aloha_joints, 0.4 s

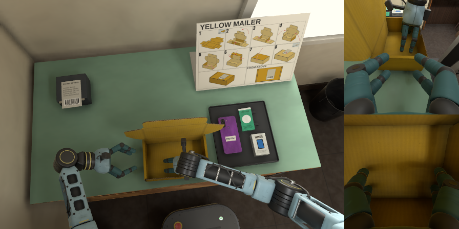R joints 27 -4 -64 78 14 -90 158, 388 79 22, 16 -1 -99, -8 -100 0, 112, tips 18 -66 131, 19 66 131, -19 66 131, -19 -67 130. L joints 10 31 3 71 90 -102 -12, 420 267 105, -6 -88 -47, -100 6 0, 44, tips 18 30 131, 19 -30 131, -19 -30 131, -19 30 131. Torso joints 795. Base. Camera 237 163 1104, 31 -7 -95, -17 -99 1
[0.182, 0.548, 0.054, 1.234, 1.573, -1.779, -0.207, 0.39, 0.018, 0.030, 0.131, 0.019, -0.030, 0.131, -0.019, -0.030, 0.131, -0.019, 0.030, 0.131, 0.479, -0.076, -1.125, 1.353, 0.252, -1.568, 2.756, 1.00, 0.018, -0.066, 0.131, 0.019, 0.066, 0.131, -0.019, 0.066, 0.131, -0.019, -0.067, 0.130, 0.795, 0.000, 0.000, 0.000]

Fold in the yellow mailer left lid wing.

[0.212, 0.641, -0.001, 1.454, 1.387, -1.705, 0.029, 0.39, 0.018, 0.031, 0.131, 0.019, -0.030, 0.131, -0.019, -0.031, 0.131, -0.019, 0.030, 0.131, 0.472, -0.083, -1.128, 1.304, 0.245, -1.525, 2.748, 1.00, 0.018, -0.066, 0.131, 0.019, 0.066, 0.131, -0.019, 0.066, 0.131, -0.019, -0.066, 0.131, 0.795, 0.000, 0.000, 0.000]
